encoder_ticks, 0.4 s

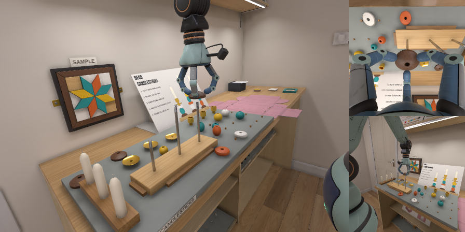R joints 0 13 116 0 44 -60, 406 -3 999, -1 0 -100, 50 87 -1, 46, tips 0 -31 133, 27 16 133, -27 16 133. Torso joints 287. Base. Camera 87 421 1109, 68 -67 -31, -72 -69 -9
2052,2192,3371,2047,2552,1363,46,0,-31,133,27,16,133,-27,16,133,287,0,0,2048

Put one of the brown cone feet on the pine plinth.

2052,2203,3379,2049,2533,1362,31,0,-28,131,24,13,131,-24,14,132,287,0,0,2048
